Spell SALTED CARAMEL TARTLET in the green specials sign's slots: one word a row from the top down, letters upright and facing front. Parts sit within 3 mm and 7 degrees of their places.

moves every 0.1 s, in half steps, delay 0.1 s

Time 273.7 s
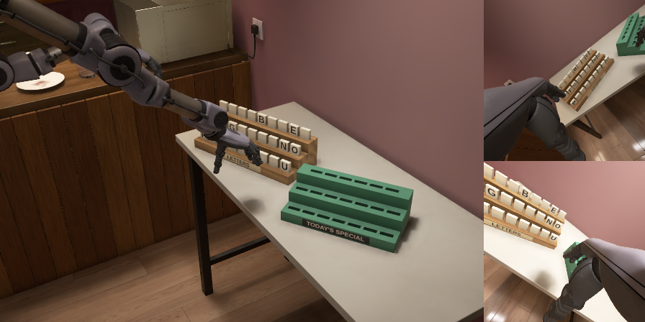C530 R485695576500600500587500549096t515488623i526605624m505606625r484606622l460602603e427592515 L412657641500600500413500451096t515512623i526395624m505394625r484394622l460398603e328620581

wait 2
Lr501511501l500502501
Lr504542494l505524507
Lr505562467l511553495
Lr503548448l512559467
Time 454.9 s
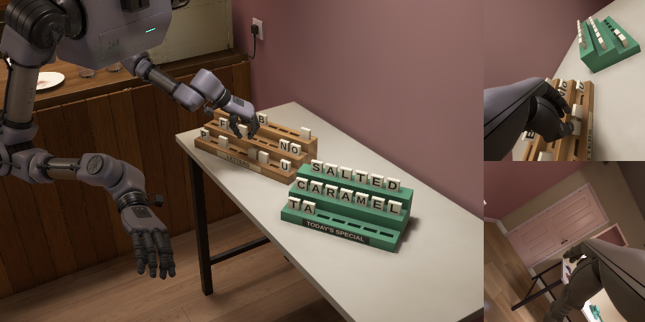C530 R445682454502579439561451438096t515488623i526605624m505606625r484606622l460602603e351654527 L489700633502598520401504488016t515469624i522438625m505438625r489460566l473462559e395628657

L439528598522414499500
L442542595523416497500
L453550580522428494500
L463550562520442493500
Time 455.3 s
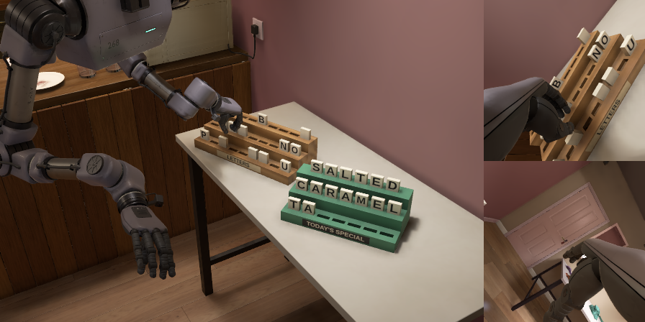C530 R446682454502579439561451438096t515488623i526605624m505606625r484606622l460602603e351654527 L477706652491595531422512438016t515469624i522438625m505438625r489460566l473462559e396630656

L471544542517460496500
L481534529512474498500
L488522517
L493512510
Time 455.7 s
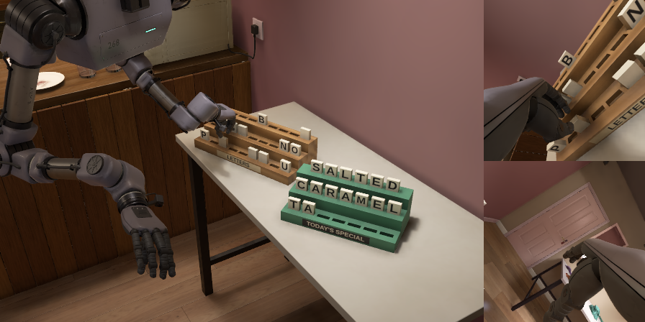C530 R446682454502579439561451438096t515488623i526605624m505606625r484606622l460602603e351654527 L473713659486592536437519425016t515469624i522438625m505438625r489460566l473462559e400634656

L497506503
hold
hold
hold
L500512500
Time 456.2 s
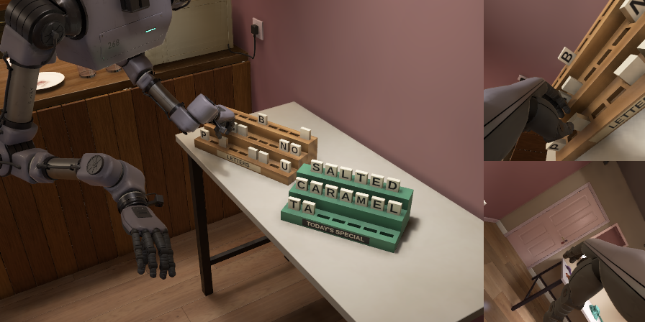C530 R445682454502579439561451438096t515488623i526605624m505606625r484606622l460602603e351654527 L472714659486592536437519425016t515469624i522438625m505438625r489460566l473462559e400634656

L500524500
L500528500
L500522500
L500514500
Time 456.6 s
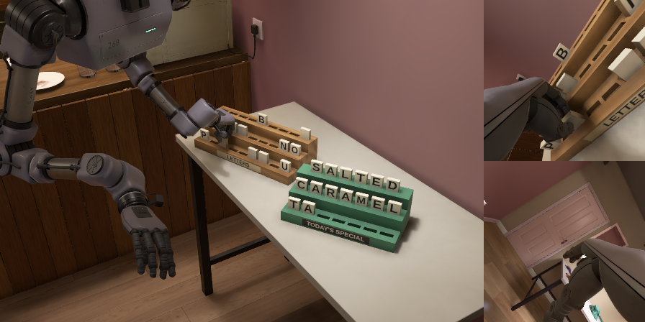C530 R446682454502579439561451438096t515488623i526605624m505606625r484606622l460602603e351654527 L472719659486592536437519425016t515469624i522438625m505438625r489460566l473462559e402636655

hold
hold
hold
Lt500497500i500504500m500504500
Lt500496500i500505500m500505500
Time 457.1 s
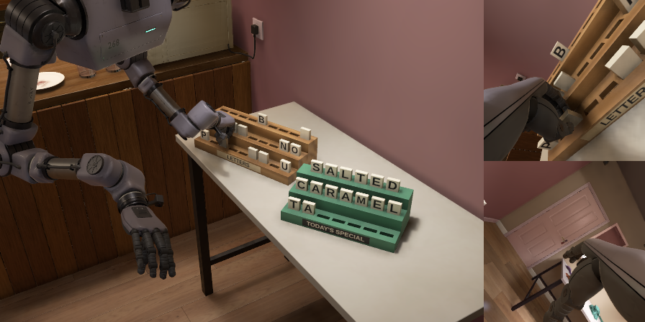C530 R446682454502579439561451438096t515488623i526605624m505606625r484606622l460602603e351654527 L472720659486592536437519425014t515468624i522439625m505439626r489460566l473462559e402636655

Lt500496500i499505500m500506500
Lt500498500i499506500m500503500
Li500502499m500502499
Lt501493498i500502498m500503498r500500499l500500499
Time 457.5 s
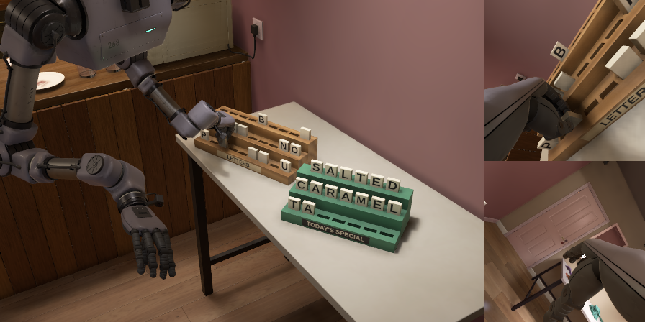C530 R446682454502579439561451438096t515488623i526605624m505606625r484606622l460602603e351654527 L472720659486592536437519425009t515467625i521443626m505442626r489460566l473462559e402636655

Lt501489496i500504497m500505497r500500497l500500497
Li500505499
L500494500t501490497r500500497l500500498
L500482500r500500497l500500498
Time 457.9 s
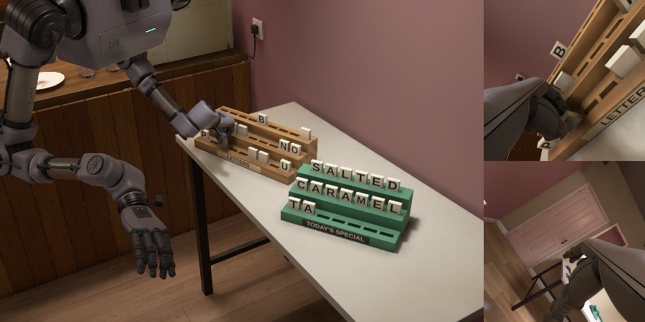C530 R446682454502579439561451438096t515488623i526605624m505606625r484606622l460602603e351654527 L472719659486592536437519425008t515466624i521443626m505443625r489460563l473462556e402636655

L502464496499502502500i500505498l500500498
L505448493497506501500r500500497l500500498
L513434480495516502500
L525424463492530503500r500499497l500499498
